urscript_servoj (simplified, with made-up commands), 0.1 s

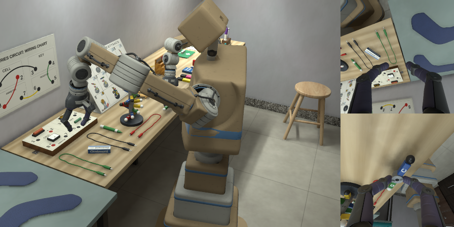R joints 112 80 -120 130 -65 12 -49, 250 -330 38, -5 37 -93, -99 -15 0, 19, tips 0 -18 145, 0 18 146. L joints 137 34 -121 88 -75 31 23, 467 297 241, 18 -10 -98, 49 87 0, 38, tips 0 28 146, 0 -27 147. Torso joints 419. Base. Camera -48 1312 910, 15 -86 -49, -98 -19 3
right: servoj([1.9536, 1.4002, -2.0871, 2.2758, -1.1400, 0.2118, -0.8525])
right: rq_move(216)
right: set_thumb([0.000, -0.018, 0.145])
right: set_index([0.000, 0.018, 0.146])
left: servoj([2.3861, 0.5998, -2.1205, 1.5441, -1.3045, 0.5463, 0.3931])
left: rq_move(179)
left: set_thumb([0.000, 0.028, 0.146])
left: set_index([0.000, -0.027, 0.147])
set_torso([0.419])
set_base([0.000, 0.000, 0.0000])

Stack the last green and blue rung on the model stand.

right: servoj([2.0710, 1.4229, -1.9760, 2.3529, -1.2499, 0.3164, -0.6501])
right: rq_move(246)
right: set_thumb([0.000, -0.006, 0.140])
right: set_index([0.000, 0.000, 0.139])
left: rq_move(178)
left: set_thumb([0.000, 0.027, 0.146])
left: set_index([0.000, -0.028, 0.147])
set_base([0.000, 0.000, 0.0002])
